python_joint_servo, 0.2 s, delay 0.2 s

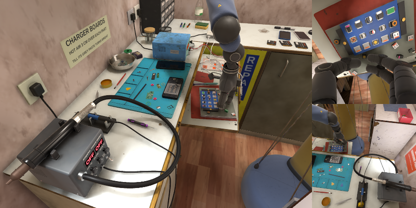R joints 77 54 -120 123 -60 -23 -65, 458 -295 795, -8 2 -100, -77 -64 5, 13, tips 0 -19 158, 15 17 160, -15 16 160. Torso joints 853. Base. Camera 943 229 1382, -21 -72 -66, -95 31 -4
arm.servo_j([1.348, 0.935, -2.097, 2.149, -1.040, -0.410, -1.140])
arm.gripper.move(0.013)
arm.move_thumb(0.000, -0.019, 0.158)
arm.move_index(0.015, 0.017, 0.160)
arm.move_middle(-0.015, 0.016, 0.160)
torso.move(0.853)
base.move(0.000, 0.000, 0.000)

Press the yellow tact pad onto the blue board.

arm.servo_j([1.337, 0.934, -2.097, 2.140, -1.028, -0.415, -1.153])
arm.gripper.move(0.012)
arm.move_thumb(0.000, -0.019, 0.159)
arm.move_index(0.015, 0.018, 0.160)
base.move(0.000, 0.000, 0.001)
